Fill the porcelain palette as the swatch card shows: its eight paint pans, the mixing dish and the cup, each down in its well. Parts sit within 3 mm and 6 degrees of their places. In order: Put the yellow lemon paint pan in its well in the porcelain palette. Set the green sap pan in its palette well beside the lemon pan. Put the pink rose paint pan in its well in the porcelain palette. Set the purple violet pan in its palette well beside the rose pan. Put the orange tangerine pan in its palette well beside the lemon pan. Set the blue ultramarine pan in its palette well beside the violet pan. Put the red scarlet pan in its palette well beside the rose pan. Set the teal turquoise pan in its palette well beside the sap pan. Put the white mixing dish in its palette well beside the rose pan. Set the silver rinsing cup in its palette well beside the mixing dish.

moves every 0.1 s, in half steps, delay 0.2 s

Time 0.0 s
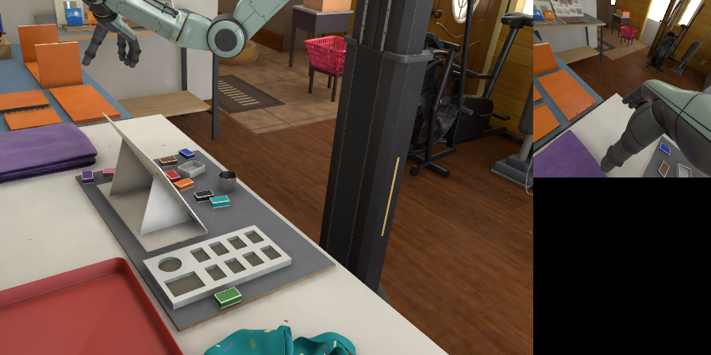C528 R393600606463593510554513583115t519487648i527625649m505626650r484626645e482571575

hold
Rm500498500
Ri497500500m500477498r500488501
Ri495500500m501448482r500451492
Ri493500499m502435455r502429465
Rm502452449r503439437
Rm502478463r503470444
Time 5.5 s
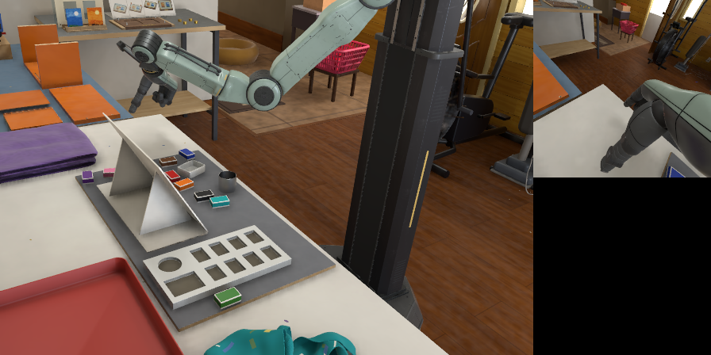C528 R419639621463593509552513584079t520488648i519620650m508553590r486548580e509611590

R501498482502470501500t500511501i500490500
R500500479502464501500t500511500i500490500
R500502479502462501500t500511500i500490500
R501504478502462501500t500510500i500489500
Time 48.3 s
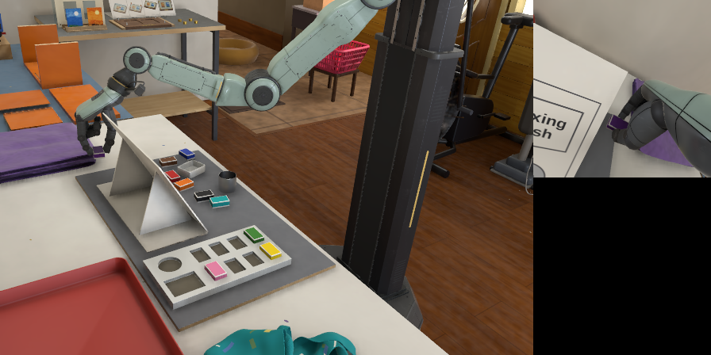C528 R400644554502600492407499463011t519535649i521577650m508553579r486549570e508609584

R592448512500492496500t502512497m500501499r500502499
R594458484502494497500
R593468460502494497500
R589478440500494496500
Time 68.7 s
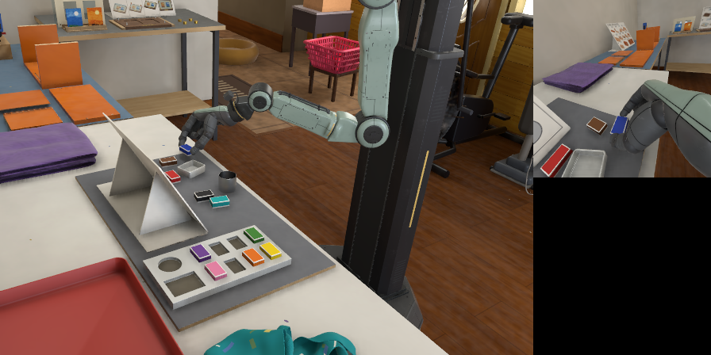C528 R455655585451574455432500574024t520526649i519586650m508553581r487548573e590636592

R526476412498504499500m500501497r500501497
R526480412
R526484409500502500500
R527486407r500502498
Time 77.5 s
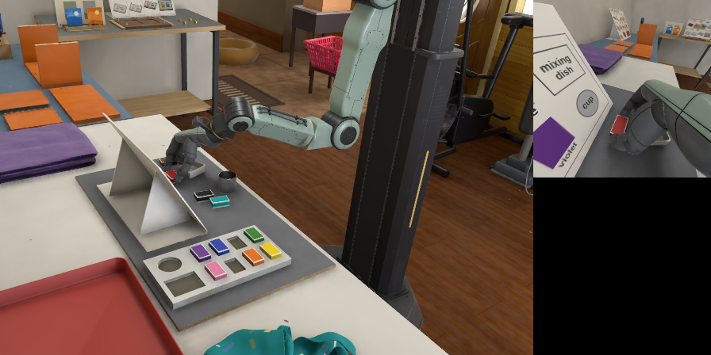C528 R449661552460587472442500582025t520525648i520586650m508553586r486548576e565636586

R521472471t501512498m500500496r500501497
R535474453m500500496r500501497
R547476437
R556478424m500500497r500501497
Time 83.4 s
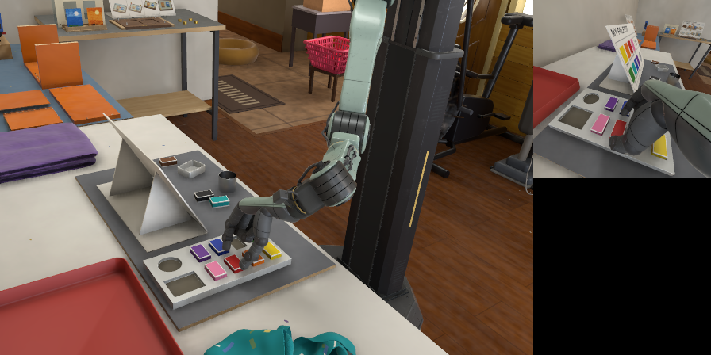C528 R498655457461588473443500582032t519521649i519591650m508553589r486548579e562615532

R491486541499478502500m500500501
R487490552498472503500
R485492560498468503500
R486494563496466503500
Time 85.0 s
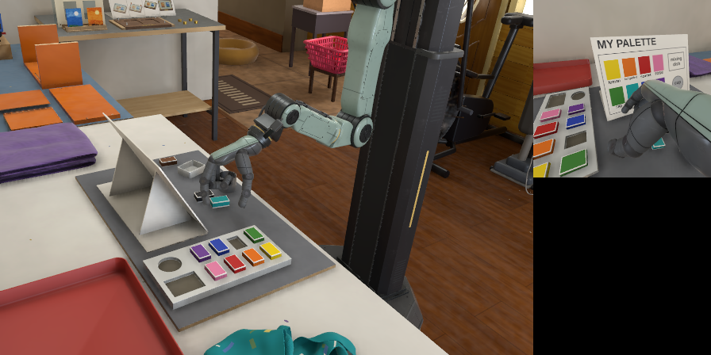C528 R488650503500583445400501501043t519514649i519599650m508553590r486548579e576637592

R485510556497468501500
R485514551497470501500
R486516545498472499500
R489516535498478499500
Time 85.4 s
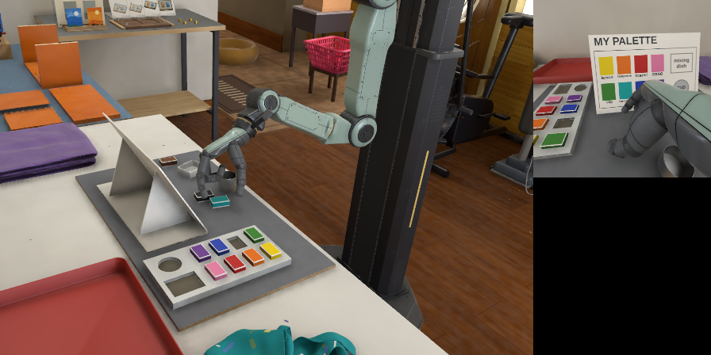C528 R485652516513582444403500477043t519514649i519599650m508553590r486548579e579637594

R493514526500486500500
R497512514500492500500
R500506504
R499504502
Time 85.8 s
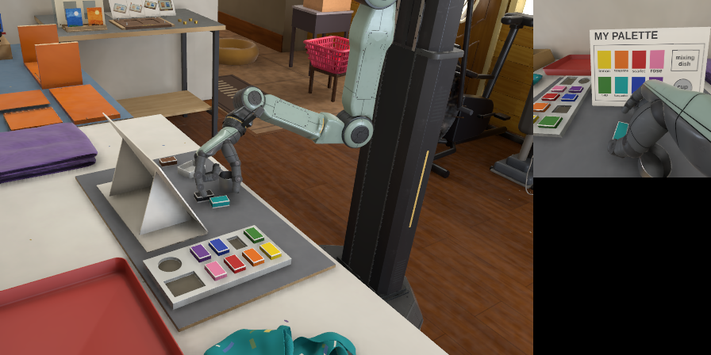C528 R483655523521581445407500463043t519514649i519599650m508553590r486548579e577637592

hold
R500500500
hold
Rt500502500i500499500
R500516500t500506500i500496500
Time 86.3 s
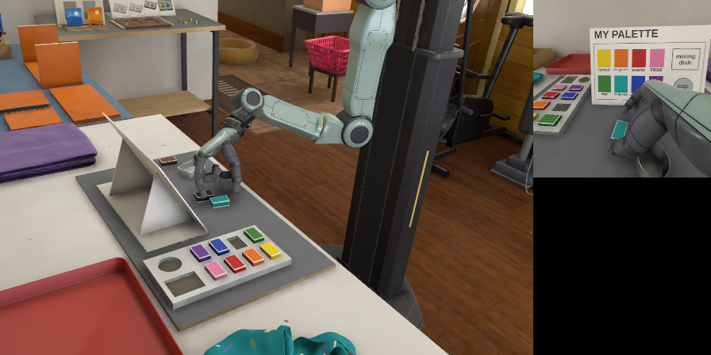C528 R483656523522581445407500462043t519514649i519599650m508553590r486548579e577637592

R499534502t500509500i500492500
R499530502t500511500i500490500
R500512500t500511500i500489500
R500502500500500500500t500501500i500497500
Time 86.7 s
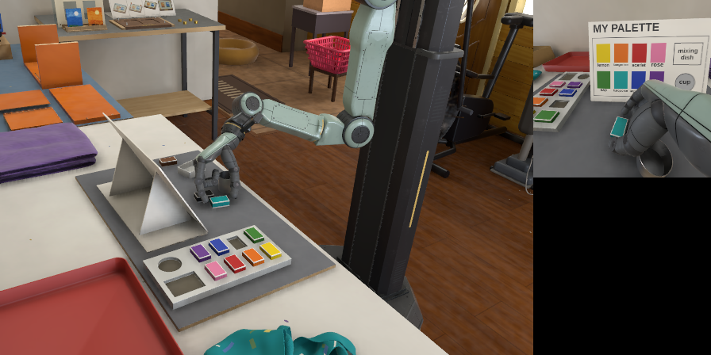C528 R483661523522581445407500462034t519520649i519593650m508553590r486548579e578637593

Rt501504499i501494499m500500498r500500498
Rt501508498i502490498m500499496r500500496
Rt501512498i502488498
Rt500512498i501488498m500500496r500500496
R500498500t500512498m500500496r500500497
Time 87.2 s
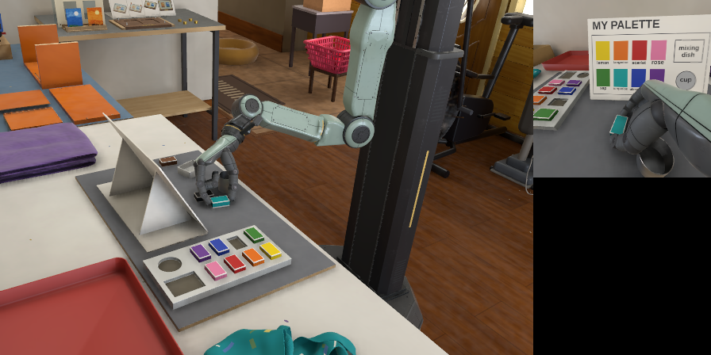C528 R483662523522581445407500462025t520525648i520587650m508553588r486548578e578637593

R502490497500502500500i501488498m500500496r500500497
R502478492500506500500t501512498m500500496r500501497
R506476485500512500500
R511480476500520500500m500500496r500501497
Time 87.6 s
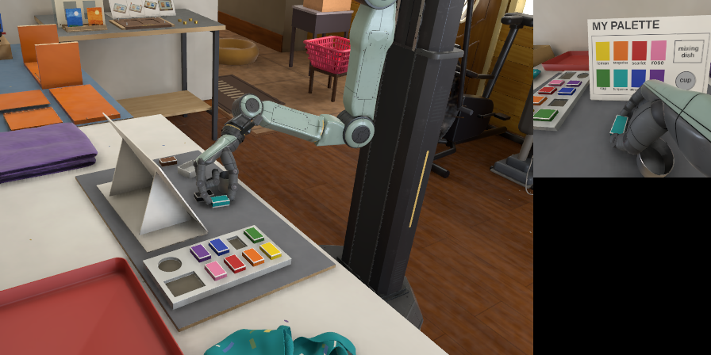C528 R483661523522581445407500463024t519526648i519586650m508552583r486548573e578637593

R513482468500528500500
R516482463500532500500m500500497r500501497
R518482460500534500500
R519484458500536500500m500501498r500502498
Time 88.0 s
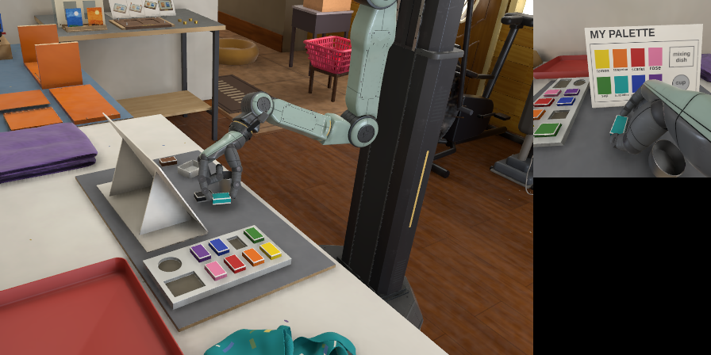C528 R485656518514581443403501477024t519526648i520586650m508552578r486549570e581636594

R517486457500536500500
R517488457500534500500
R516490459500534500500
R516492459500536500500
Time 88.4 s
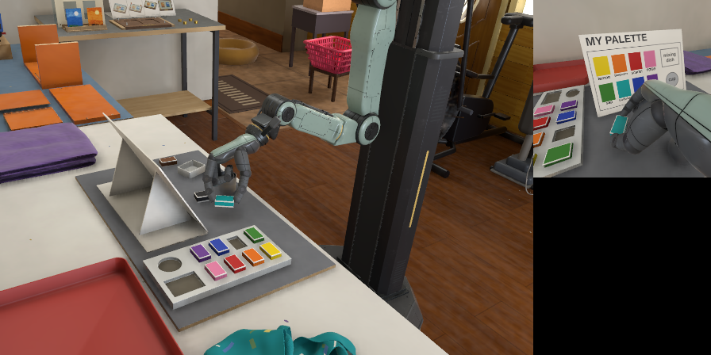C528 R488652509498581442400501504024t519526648i520586650m508553576r486551567e582636597

R517492457500536500500
R515492456500534500500
R515494456500534500500
R515496456500534500500
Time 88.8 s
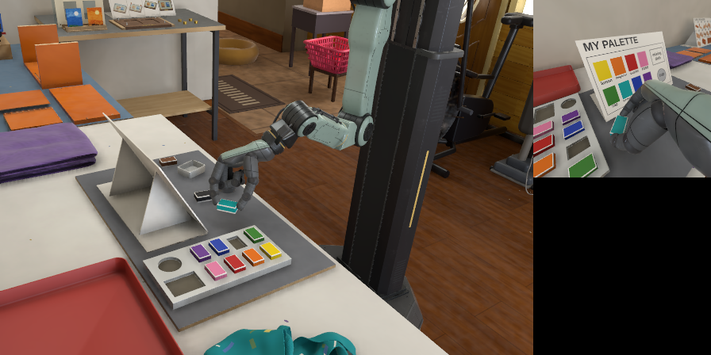C528 R491650500482581444405500531024t519526648i520586650m508553576r486552567e577637593

R515498456500534500500
R515500456501536498500
R516504454501536498500
R516506454501534498500
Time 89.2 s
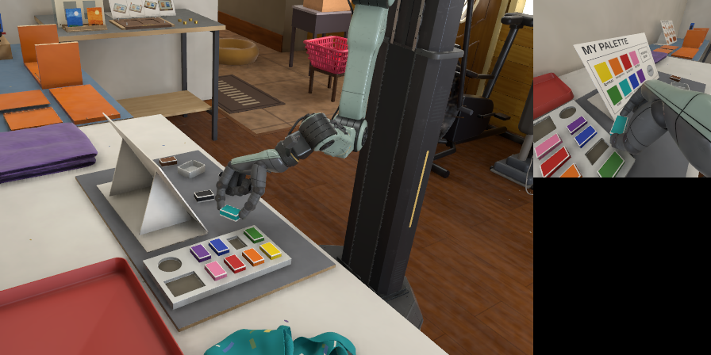C528 R494649490467581451416500555024t519526648i520586650m508553576r486552567e571636579

R515510460501530498500
R512516466501528498500
R508520473500522500500
R506522481500514500500
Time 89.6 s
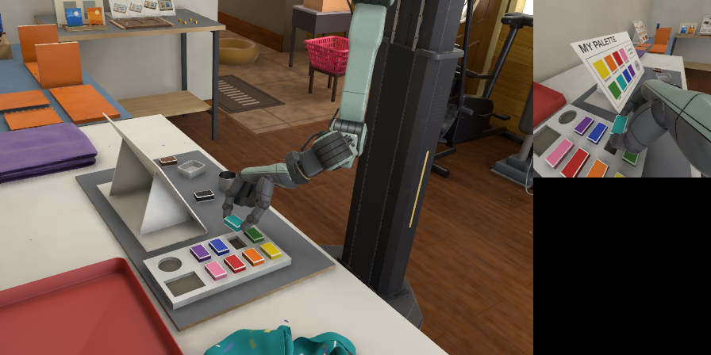C528 R497651481456581461434500575024t519526648i520586650m508553576r486552567e568632562

R505516491
R501508498499502497500
R500504500
hold
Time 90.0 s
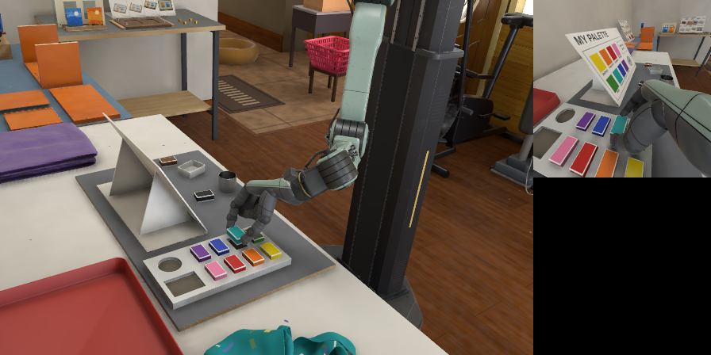C528 R499655477451581467443499582024t519526648i520586650m508553576r486552567e567629555

hold
R500498500
hold
hold
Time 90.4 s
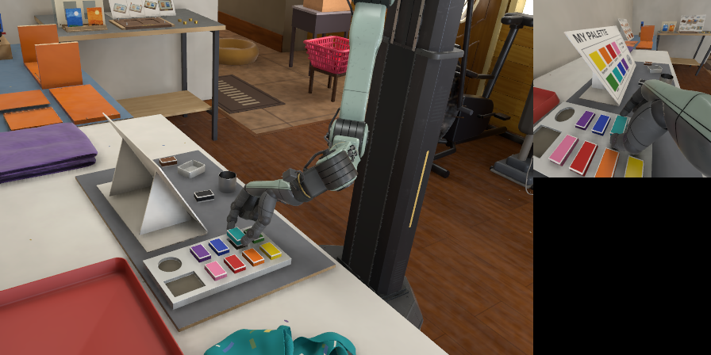C528 R499656477452581467443500582024t519526648i520586650m508553576r486552567e567629554

R500502500
R498506499500502500500
R500510500
R500510500
R500510500
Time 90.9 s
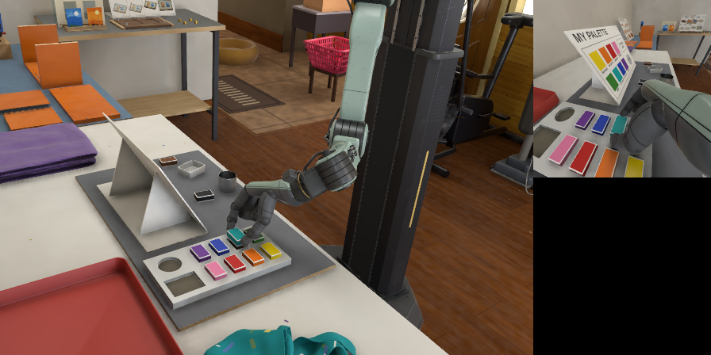C528 R498656477452581467444500583024t519526648i520586650m508553576r486552567e567629554

R500508500
hold
hold
hold
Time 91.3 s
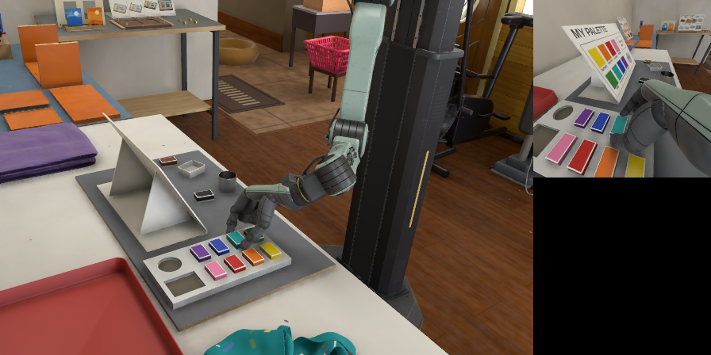C528 R498658477451581467444500583024t519526648i520586650m508553576r486552567e567629554

Rt501506499i501494499
Rt499500500i500499500
Rt500499500i500501500
hold
Rt500499500i500501500
Rt500499500i500501500
Rt500498500i500502500
Rt500498500
Rt500497500i500502500
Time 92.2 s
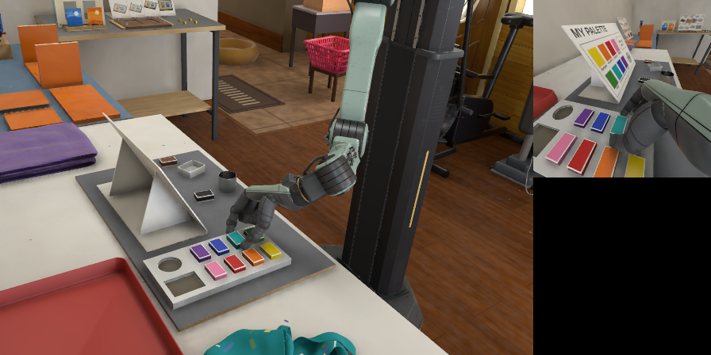C528 R499658477452581467444500583027t520524649i519588650m508553576r486552567e567629554

hold
R500494500
R500482500t499500500
R500478500t500501500m500499504r500499503
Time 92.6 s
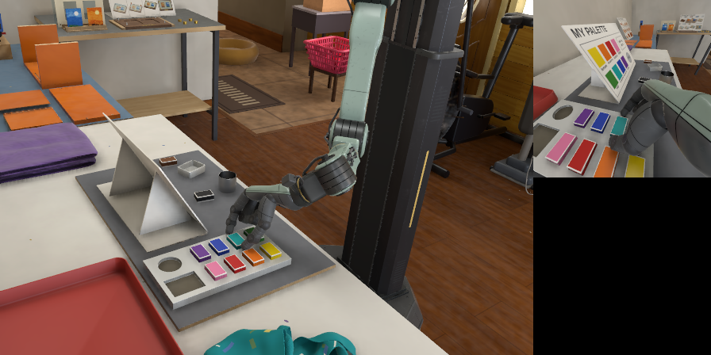C528 R499658477452581467444500583031t520521648i519590650m508553576r486552567e567629554

R500486500m500500507r500499506
R500494500m500500507r500499507
Rm500500507r500499507
Rm499500507r500499506
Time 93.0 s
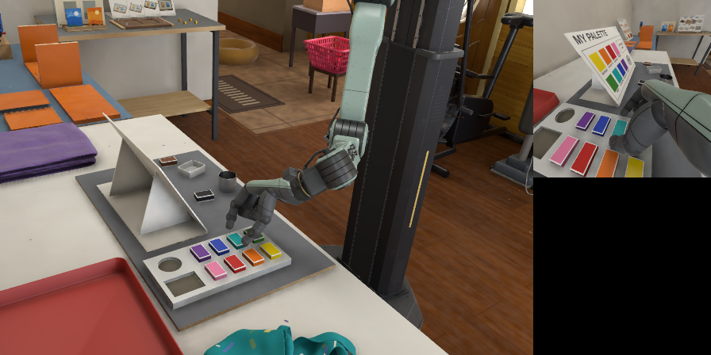C528 R499655477452581467444500583030t520522648i519590650m508553581r486551571e567629554

Rr500498505
hold
R497494505t500496500i500503500
R493486517500498500500t500493500i500507500m500500501
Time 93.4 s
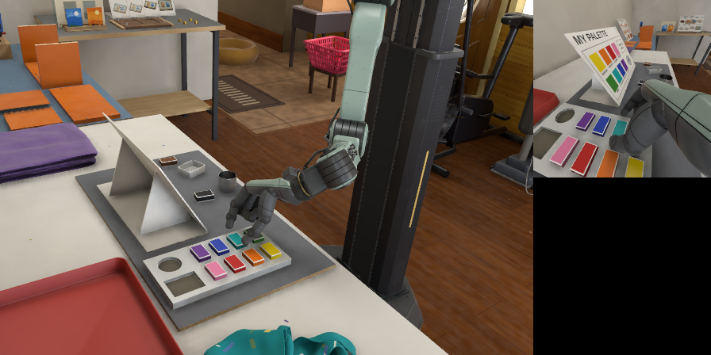C528 R499655477452581467444500583030t520522648i520591650m508553588r487549579e567629554

R485480535500496500500t500490500i500510500
R476480555500494500500t500491500i500509500
R468484574500492500500
R460488588500490500500
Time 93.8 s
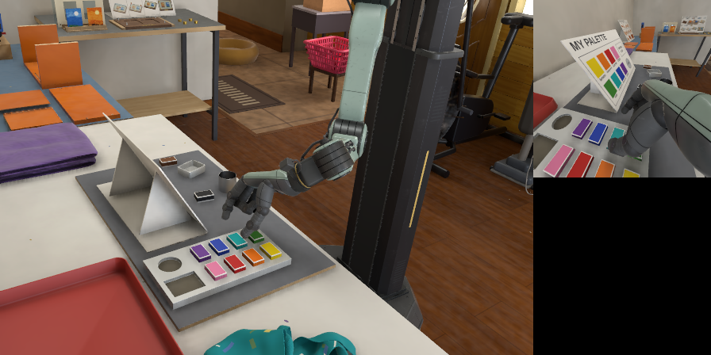C528 R496651482452581466442500582042t520514648i520599650m508553589r486548579e567630557

R457490597501490503500
R458494600501490503500
R458496600499490502500
R456498599499490502500
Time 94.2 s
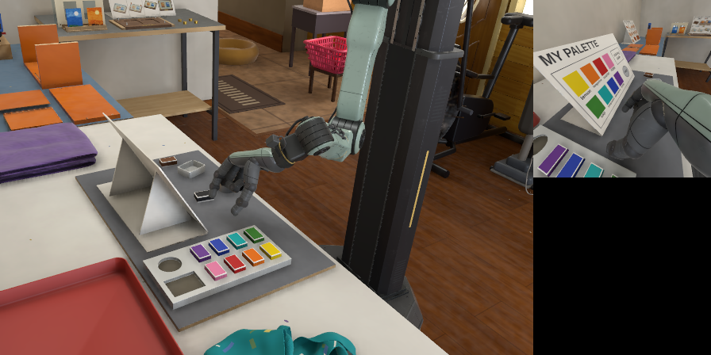C528 R488649502455581462436500577048t520510649i520602650m508553589r486548579e568634573

R455500601502490501500
R457502602502490501500
R457502597501490503500
R461504590501490503500
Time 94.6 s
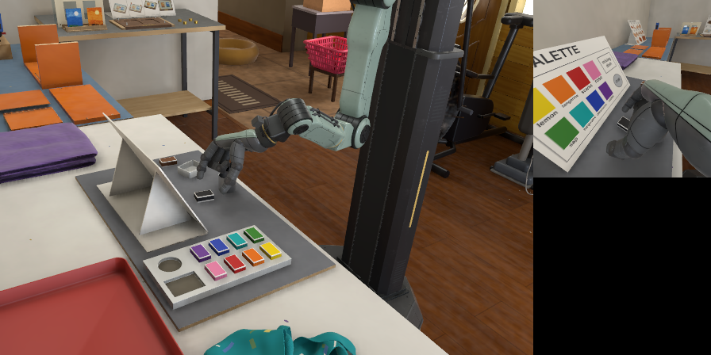C528 R478648524459581458429501571048t520510649i520602650m508553589r486548579e574637589

R463506587501492503500
R463508583499494502500
R464510581500494500500
R465514579502492501500
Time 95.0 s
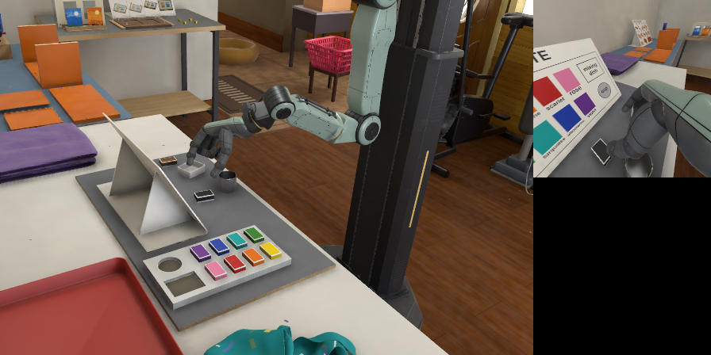C528 R470649544462581455424500565048t520510649i520602650m508553589r486548579e583636597

R467518576502492501500
R473518561
R480520539501498503500
R488516521
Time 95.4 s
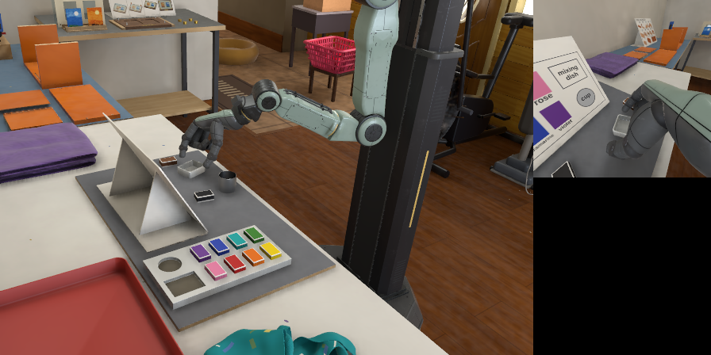C528 R463652561465581453420501560048t520510649i520602650m508553589r486548579e587636596

R495510509500500500500
hold
hold
R500500500
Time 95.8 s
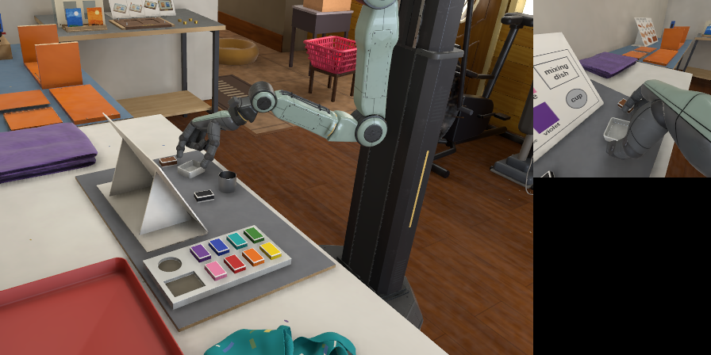C528 R461655565466581452419500559048t520510649i520602650m508553589r486548579e588636595

hold
Rt500502500i500499500
R500514500t500506500i500496500
R500532500t500509500i500492500
R499528502t500511500i500490500
R501514503t500511500i500489500
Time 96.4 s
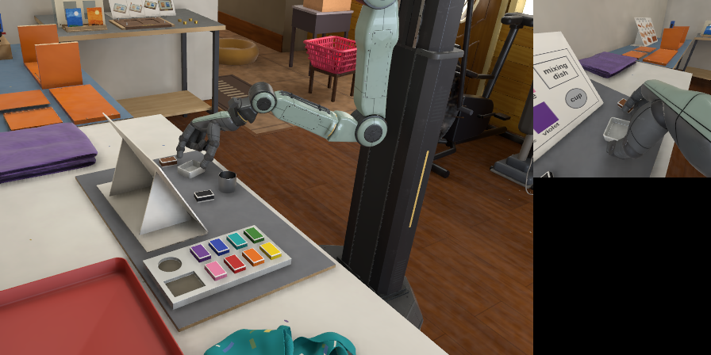C528 R461656565466581452419500559046t520512649i520601650m508553589r486548579e588636595

R502504501t500499500i500499500
Rt500503500i500496500m500500499r500500499
Rt500507499i501491499m500500496r500500497
Rt500513498i501487498r500500496
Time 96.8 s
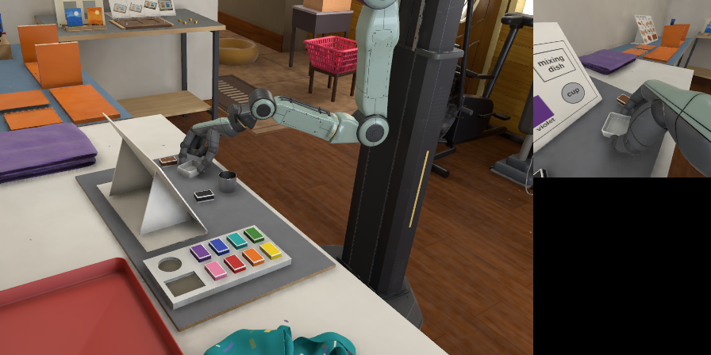C528 R461660565465581452419500559030t520522649i520591650m508553589r486548579e589636595

Rt501511498m500500496
Rt501513498i501487498m500500496r500500497
R501488498r500500497
R504474493m500500496r500500497
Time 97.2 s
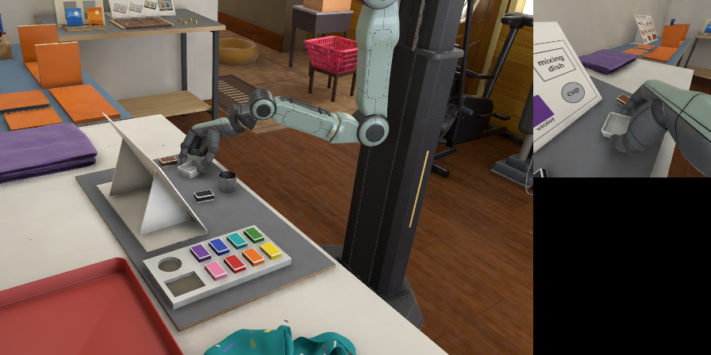C528 R461660565465581452419500559028t519523648i520589650m508553585r487548576e589636595

R513464477500502500500m501500496r500501497
R522460460500504500500r500501497
R531458440500504500500m500500497r500501497
R537462425500506500500m500501497r500501497
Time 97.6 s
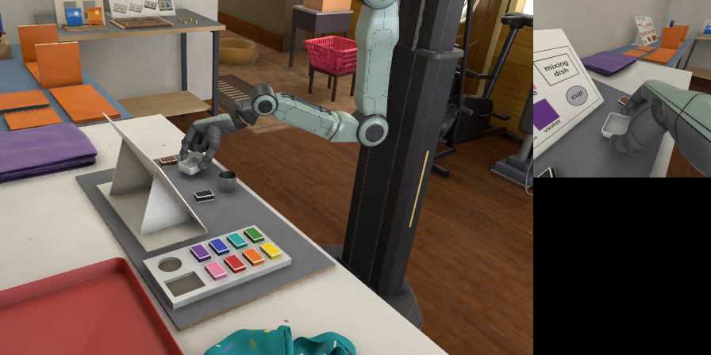C528 R462656563465581453420500559028t519523648i519589650m508553580r487548572e589636595

R539466418500506500500
R539472418501506498500
R538476416499504497500r500502499
R536478410498504499500
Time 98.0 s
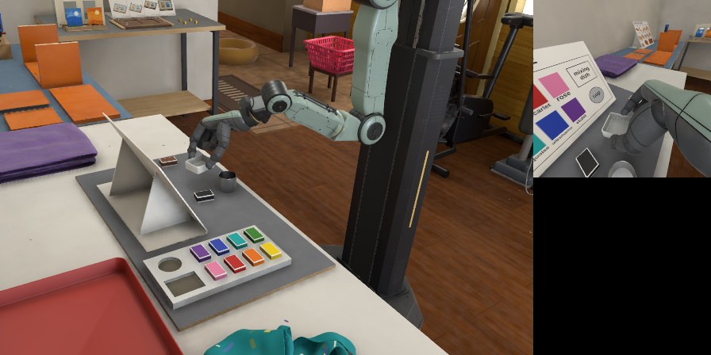C528 R470647548462581455423499563029t519523648i519589650m508554577r486550569e586636598

R536480406498506499500
R537482401498506499500
R536486399499506497500
R532488397499506497500
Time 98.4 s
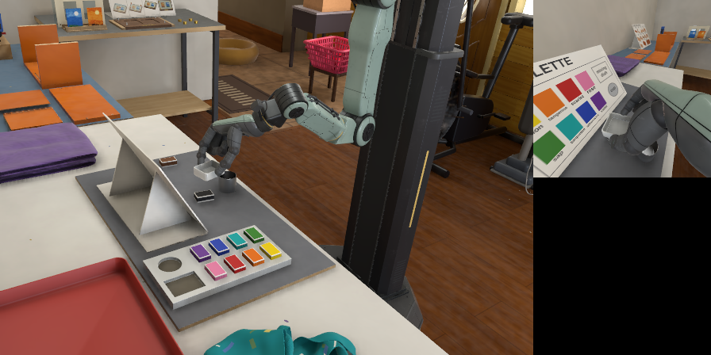C528 R478642529460581457426499567029t519523648i519589650m508554576r486552568e577637593

R531490396501506498500
R527492394501506498500
R523496394498506499500
R518500393498506499500
